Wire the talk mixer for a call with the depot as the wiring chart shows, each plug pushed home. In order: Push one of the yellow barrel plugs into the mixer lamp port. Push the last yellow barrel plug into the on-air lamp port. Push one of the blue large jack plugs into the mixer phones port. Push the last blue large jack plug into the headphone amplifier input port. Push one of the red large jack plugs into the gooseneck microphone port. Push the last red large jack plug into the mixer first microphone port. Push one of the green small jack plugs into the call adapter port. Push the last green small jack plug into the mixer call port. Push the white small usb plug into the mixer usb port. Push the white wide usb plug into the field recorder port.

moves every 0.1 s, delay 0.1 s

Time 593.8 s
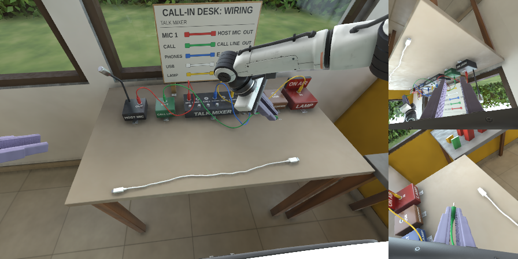C550 R570600355571570506460547421010e579522311 L406584314548557566419500558033e375558195 E494550

R459493517527502507500e486490500
R459494518527502510500
R458494518526502513500
R458494518524502515500
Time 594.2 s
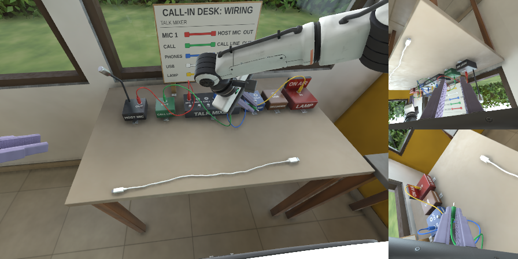C550 R552597363563570533451569447010e572518312 L406584314548557566419500558033e375558195 E494550

R459494519522502517500
R458494520521501520500
R460494523519501522500e501500500
R463494527516502524500e503501500
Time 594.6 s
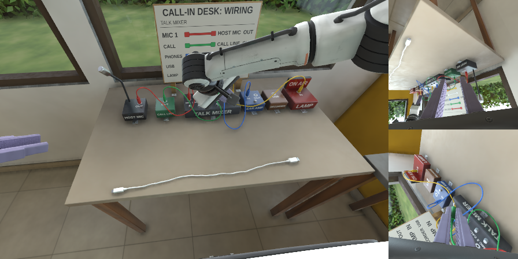C550 R533594371544571555430566472010e570519312 L406584314548557566419500558033e375558195 E494550

R468494533514502525500
R474496537511502526500
R482498542509502527500
R489501544507502527500e520515499
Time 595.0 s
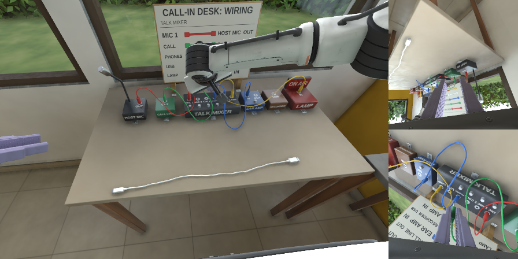C550 R520592386520572567409538485010e572521312 L406584314548557566419500558033e375558195 E494550

R494513538504501525500
R496525530501501522500
R499534517500501515500
R501536505500500508500
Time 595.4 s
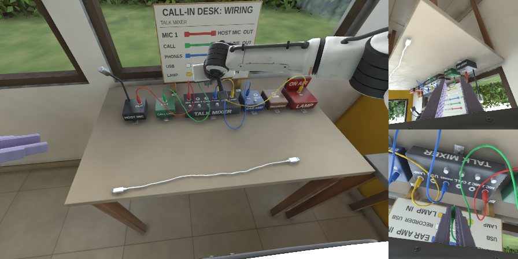C550 R516599401496572570401505490010e578530312 L406584314548557566419500558033e375558195 E494550

R502528499
R501517499e499508500
R501508500e497501501
R500503500500500500500
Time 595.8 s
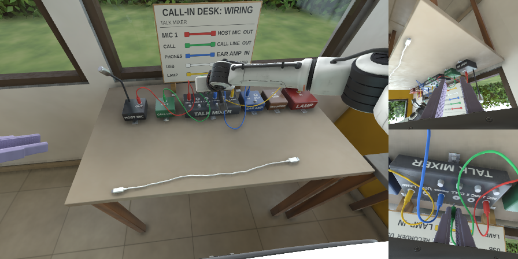C550 R517609401493571570401501489010e580538312 L406584314548557566419500558033e375558195 E494550

hold
hold
hold
hold
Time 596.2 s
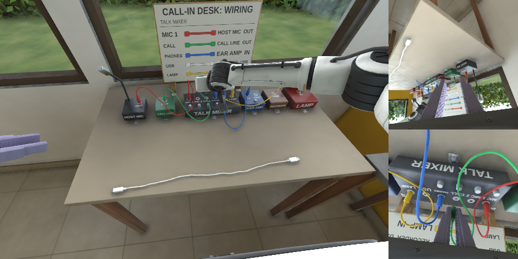C550 R517609401493571570401500489010e579537312 L406583314548557566419500558033e375558195 E494550

hold
R500503499
R498510499
R497513499500501501500
R499511499
R501508500
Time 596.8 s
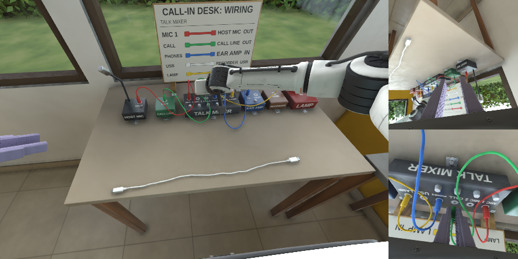C550 R516612401493571570401500490010e578539312 L406584314548557566419500558033e375558195 E494550

R501509500
R501511500
R501510499
R501511499
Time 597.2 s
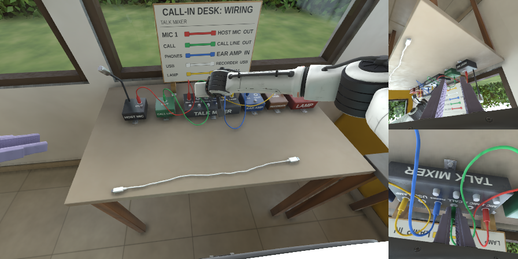C550 R516614401493570571400499490010e578541313 L406583314548557567419500558033e375558195 E494550

R501512499
R501513499
R501514499
R501514499497500499500
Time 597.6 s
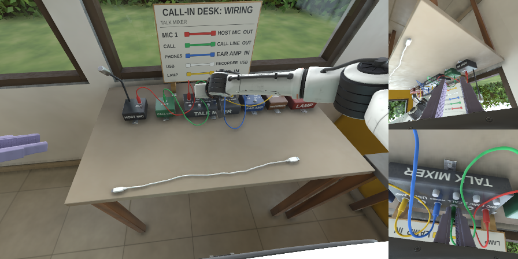C550 R516615402493570571400499490010e578542313 L406583314548557567419500558033e375558196 E494550

hold
R501513498497500500500
R501514498
R501515498
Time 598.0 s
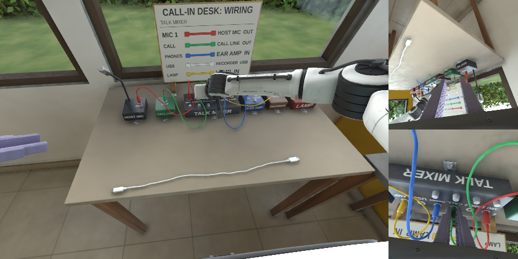C550 R516616402493570571400500490010e578542313 L406583314548557567419500558033e375558196 E494550

R501516498
hold
hold
R501510499
R501504500
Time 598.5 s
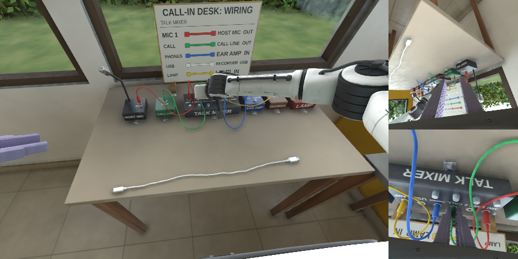C550 R516616402493570571400500490010e578543313 L406583314548557567419500558033e375558196 E494550

R501503500
hold
hold
R500503499499500500522
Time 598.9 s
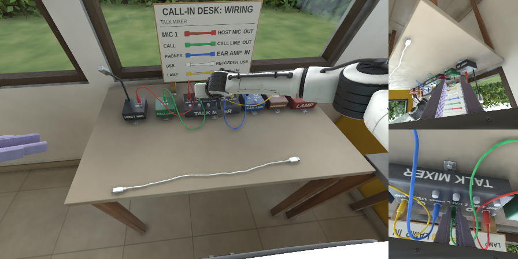C550 R516616401493571570400499490010e578542312 L406583314548557566419500558033e375558195 E494550

hold
hold
hold
R501502500
hold
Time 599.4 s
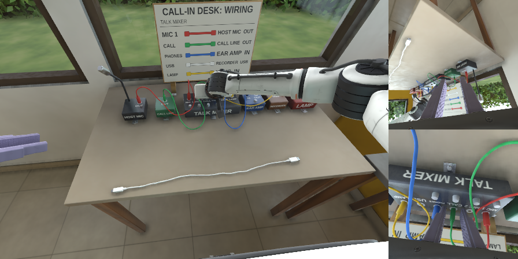C550 R516616401493572569400499490032e578542312 L406583314548557566419500558033e375558195 E494550

R501497499
R500495495
R501490489
R502484481e513486498
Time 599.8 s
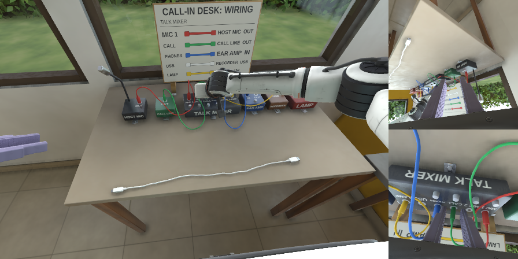C550 R516615399493572569400499490032e579541312 L406583314548557566419500558033e375558195 E494550

R503481471499500501500e519483496
R504482461499501504500e527487492 Le501502499
R503486454499503509500e533494489
R501490452498505516500
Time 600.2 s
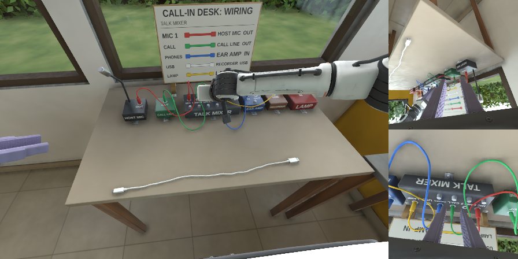C550 R518607385490572569401495491032e588536310 L406584314548557567419500558033e375558195 E494550

R496493454496506521500
R490496456494506524500
R483497459493506525500e524512485
R477499462491506525500
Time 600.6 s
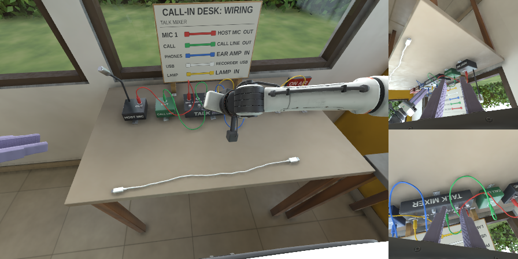C550 R515604365473570566407463501032e603539303 L406584314548557566419500559033e375559195 E494550

R473499464489506524500
R471501466487506523500
R469500468486506522500
R468500469484505521500e499515498
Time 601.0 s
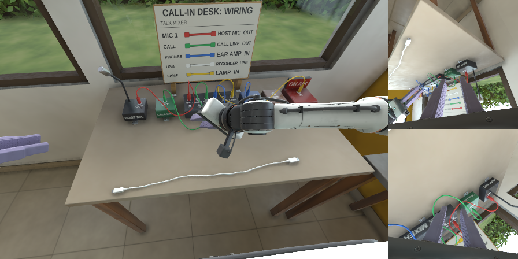C550 R503604349454568558427434519032e608547299 L406584314548557566419500558033e375559195 E494550

R468500469483504521500e496512499
R469500469481505520500e496513499
R469500469479505518500e495517499
R469500469479504516500e493517500
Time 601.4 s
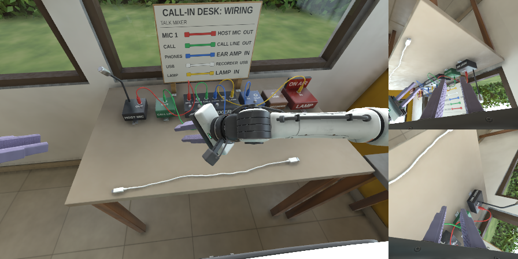C550 R489604335438565543452425545032e606553298 L406584314548557566419500558033e375559195 E494550

R470500470478504515500e490515501
R470499470476504513500e488512503
R470500471475503512500e485511504
R470501471474503510500
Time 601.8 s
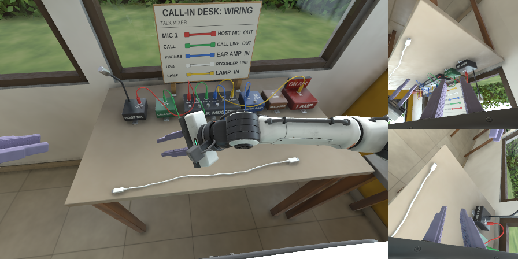C550 R476603322426563524471437572032e601560299 L406584314548557566419500558033e375559195 E494550

R470501471473503508500
R470503471473503506500
R470507473474503504500
R469513475474502502500e472513505
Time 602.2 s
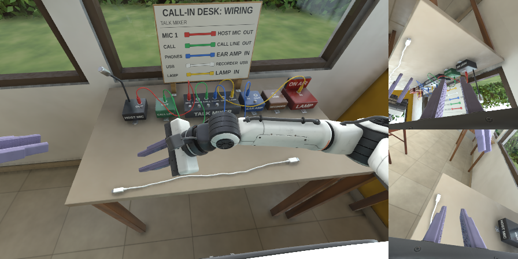C550 R462605309420560503480470593032e593566301 L406584314548557566419500558033e375559195 E494550

R470520479477502501500e472514503
R474528485483501500500
R481528490490501500500
R488521495496500500500
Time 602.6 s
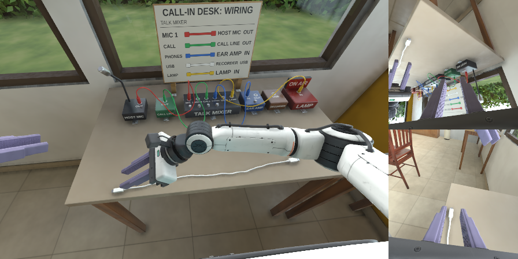C550 R450614301420558486483500598032e580572302 L406584314548557566419500558033e375558195 E494550

R494513499
hold
hold
hold
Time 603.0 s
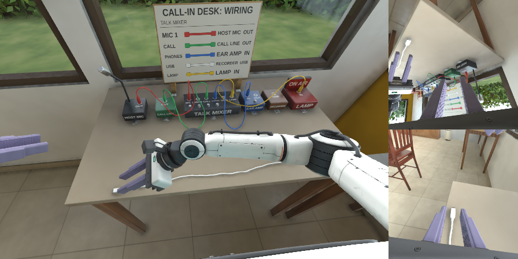C550 R448619300420557485483502598032e576576301 L406584314548557566419500558033e375558195 E494550

R496506500501501500489
R492513499
R490517498501500500500
R490517499
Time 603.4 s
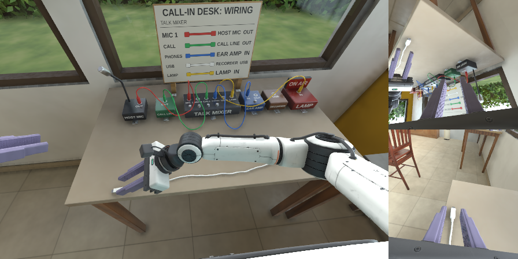C550 R445623300419557486483501599029e575577300 L406584314548557566419500558033e375558195 E494550

R492514500501500500500
R495510500
R497506499
R498503499
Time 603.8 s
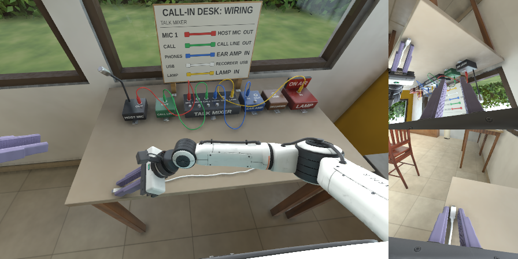C550 R442628300419557486483500599021e571580299 L406584314548557566419500558033e375559195 E494550

hold
hold
R499503500500500500479
hold
hold
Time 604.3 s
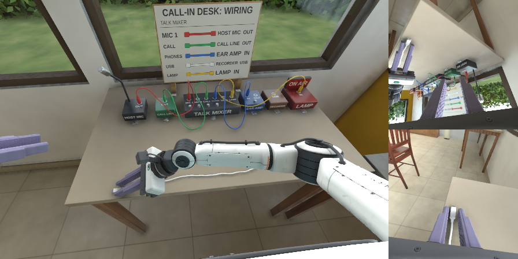C550 R442628300419557486483500599021e570581299 L406584314548557566419500558033e375559195 E494550

hold
hold
R499503500
hold
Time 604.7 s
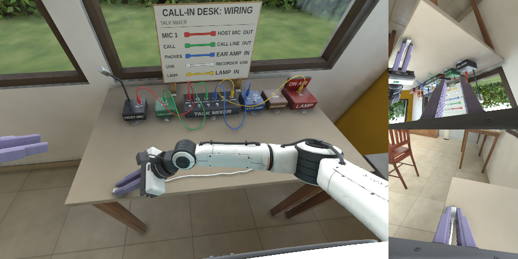C550 R442628300419557487483499599012e570581299 L406584314548557567419500558033e375559195 E494550

hold
R500494500e501494504
R501483501501501500500
R502467502503501501500
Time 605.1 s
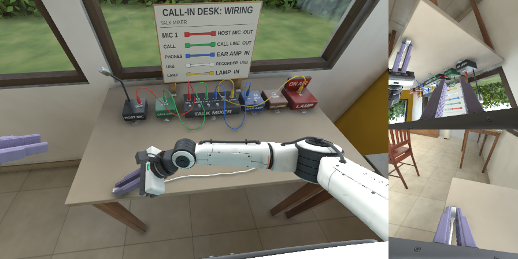C550 R442626300419557487483499599012e571580299 L406584314548557566419500558033e375559195 E494550

R504457503506499500500
R512454509512498499500
R521456515518498499500e518491502
R530467522522498498500e524498496
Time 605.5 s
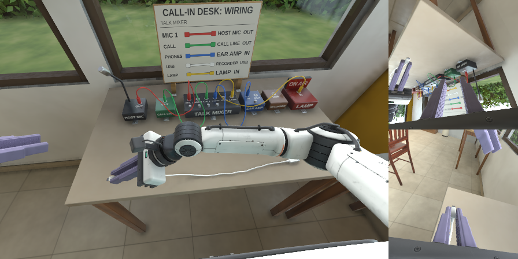C550 R448605304419559496482481597012e577573303 L406584314548557566419500559033e375559195 E494550

R536481528523498496500
R539489532523497494500
R540495532523496493500
R540497532523496492500
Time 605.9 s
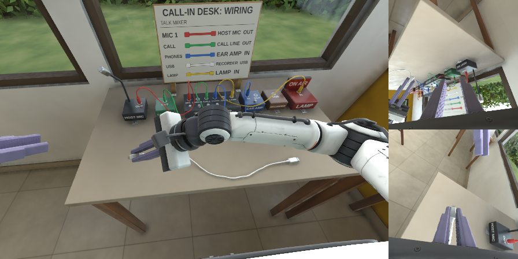C550 R462599315423563513477454585012e587569302 L406584314548557566419500558033e375559195 E494550

R541498532522496490500e528478497
R541497533521496488500
R541497533520495487500
R541497533519495486500
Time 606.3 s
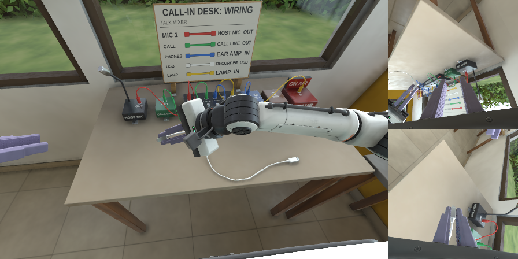C550 R480598330432567530463433564012e599559300 L406584314548557566419500558033e375559195 E494550

R542497534518495485500
R542497534516494484500e517479494
R542497534515494483500e514478495
R542497534514494482500e513480495
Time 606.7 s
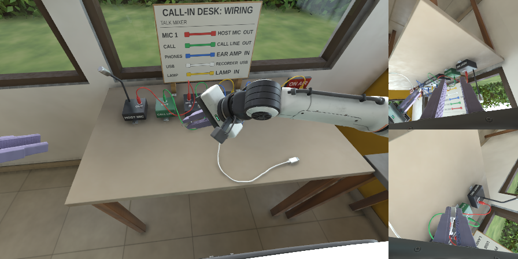C550 R499597345445571543442430540012e608551297 L406584314548557566419500559033e375559195 E494550

R543497534513494482500e512483494
R543497534512494482500e509484495
R542496534510493481500
R542496535509493480500
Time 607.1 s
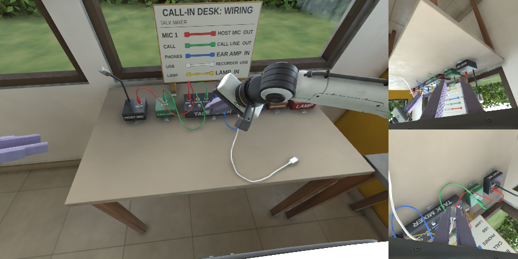C550 R518595360460575553421443521012e614543295 L406584314548557566419500558033e375558195 E494550

R541496537508492480500
R536495541506492480500
R529495545504492480500e484487514
R517496550503492480500e472487522
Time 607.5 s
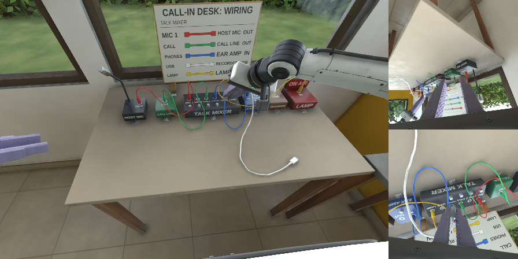C550 R534593377476579557405468505012e613538296 L406584314548557567419500558033e375559195 E494550

R508498552503492481500e463492525
R501510547502492483500e460499524
R498524538501493486500e462506519
R498533522501496491500
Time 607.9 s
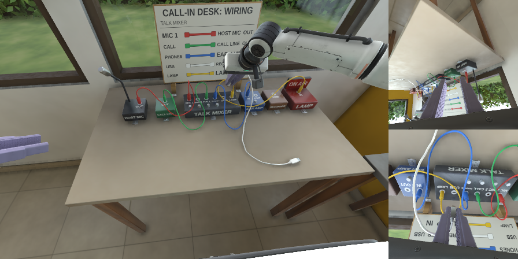C550 R538596398491582557400494492012e599534306 L406584314548557566419500558033e375558195 E494550

R499536506501498496500
R499528499
R499517499500500500500
R499508499
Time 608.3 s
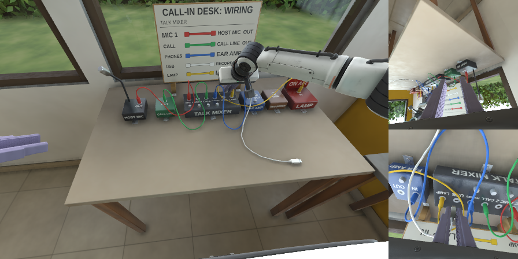C550 R537609402494582557401500489012e591540308 L406584314548557566419500558033e375558195 E494550

hold
hold
hold
hold
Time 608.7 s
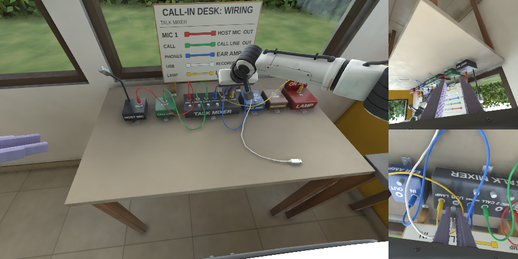C550 R537610402494582557401500489012e591541309 L406584314548557566419500558033e375558195 E494550

R497505501
R495509502500499501500
R496509502
R499506501
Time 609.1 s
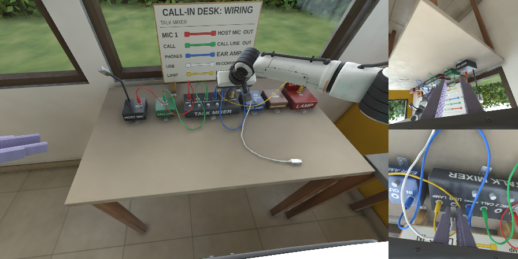C550 R536613402493582557401500489012e590542309 L406584314548557566419500558033e375558195 E494550

R499502499
R497501497
R495500496
R494500496
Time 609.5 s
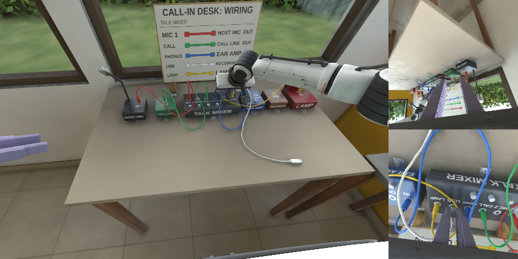C550 R535614402493582557401499489012e590543309 L406584314548557566419500558033e375558195 E494550

R494500496
R495500496
R496500498
R499499500
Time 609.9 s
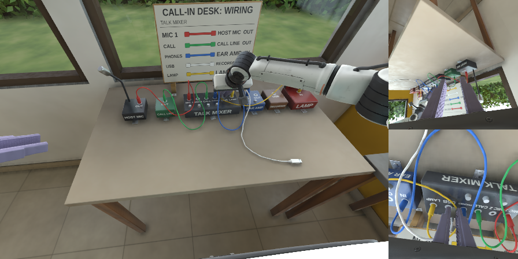C550 R533614400493582557401499489012e589543309 L406584314548557566419500558033e375558195 E494550

R503497502
R507494504
R508493506e502494500
R507494506
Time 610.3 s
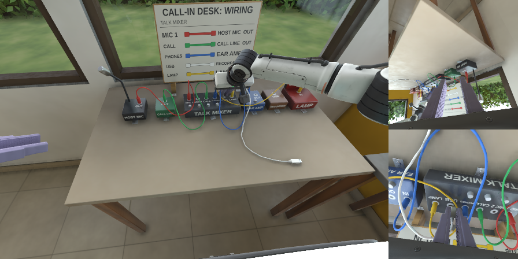C550 R534612401493582557401499489012e590543309 L406584314548557566419500558033e375558195 E494550

R505497503
hold
hold
hold
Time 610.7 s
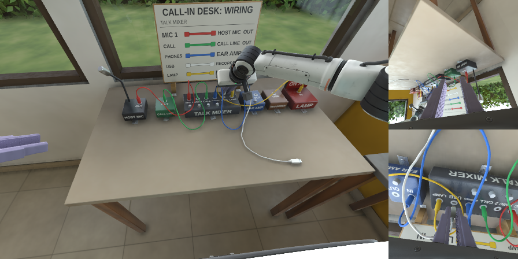C550 R536611402493582557401499489012e590541309 L406584314548557566419500558033e375558195 E494550

hold
R500503500
R500509500500501500500
R500512500
R500510500
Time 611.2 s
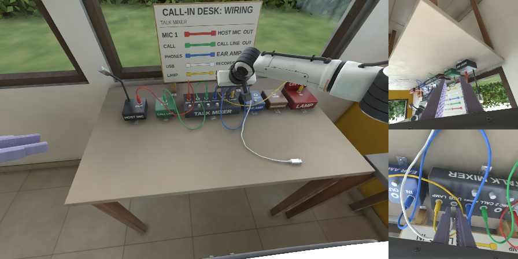C550 R536612402493582557401499489012e590542309 L406584314548557566419500558033e375558195 E494550

R500509500500499499500
R501511500500497499500
R501513500499496500500
R501514500
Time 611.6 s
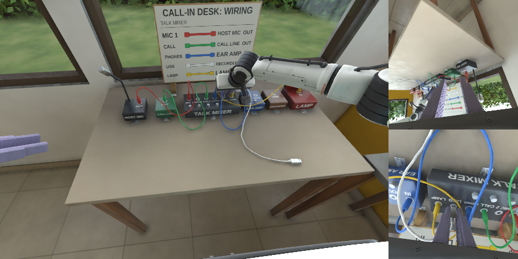C550 R536614403493581558401500488012e590543309 L406584314548557567419500558033e375559196 E494550

R500515499497500500500
R500516499497503499500
R500516498497505499500
R500516498497505500500
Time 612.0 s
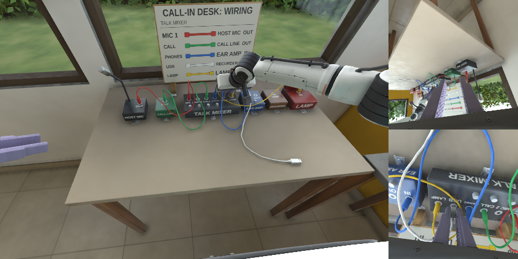C550 R536614403494581559401500489012e589544310 L406584314548557567419500558033e375559196 E494550

R500516498496504500500
R501516498
R501516497496499500500
R501516497497497500500
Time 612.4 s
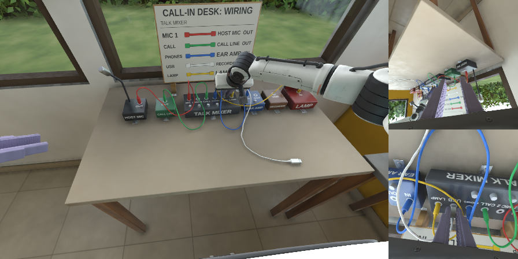C550 R536614403496581558400500493012e588544310 L406584314548557567419500558033e375559196 E494550

R501516497497496500500
hold
hold
hold
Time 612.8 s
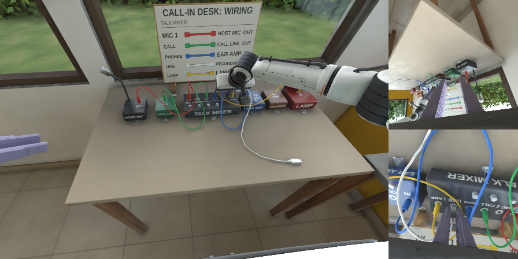C550 R536614403493581559401500489012e589544310 L406584314548557567419500558033e375559196 E494550

R501510498
R501502499
R500495499
R500489499
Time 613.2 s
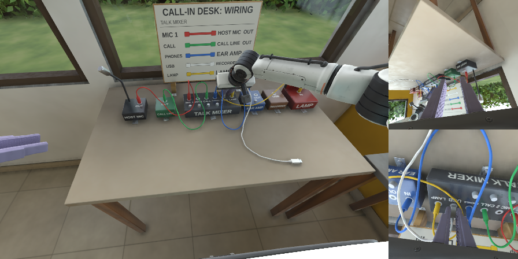C550 R536614402493582556401500489012e589543309 L406584314548557566419500558033e375558195 E494550

R499489501
hold
R500500500
hold
hold
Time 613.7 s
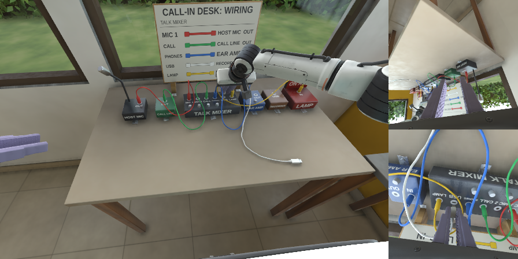C550 R536611403494583556401500489012e589542309 L406584314548557566419500558033e375558195 E494550

R501503500502500500500
R501505500503500500500
R501506500503500500500
R500506499
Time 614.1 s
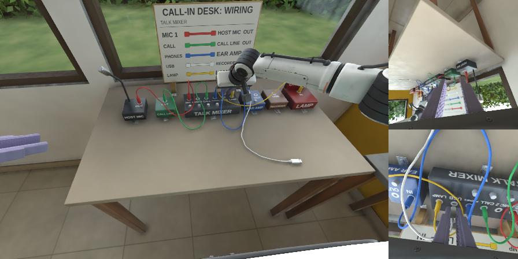C550 R536612402494581558401500489012e590543309 L406584314548557566419500558033e375558195 E494550

hold
hold
hold
R500501500
R500503500
